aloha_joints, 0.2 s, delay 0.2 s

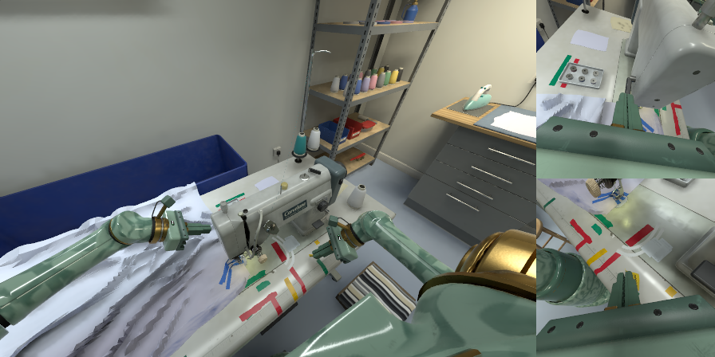R joints -21 35 13 107 101 -85 -48, 306 -323 66, 26 60 -75, 90 -44 -4, 2. L joints 66 25 -85 74 -74 47 102, 504 -22 164, 1 -82 -58, -100 -5 5, 0. Torso joints 389. Base. Head -28 42. Camera 122 -40 673, 66 -35 -67, -47 -88 0
[1.144, 0.434, -1.490, 1.290, -1.286, 0.814, 1.789, 0.00, -0.364, 0.608, 0.230, 1.859, 1.769, -1.486, -0.830, 0.01, 0.389, 0.000, 0.000, 0.000, -0.487, 0.732]

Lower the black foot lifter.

[1.142, 0.433, -1.490, 1.288, -1.286, 0.814, 1.787, 0.05, -0.175, 0.615, -0.062, 2.091, 1.346, -1.640, -0.014, 0.05, 0.390, 0.000, 0.000, 0.000, -0.486, 0.732]
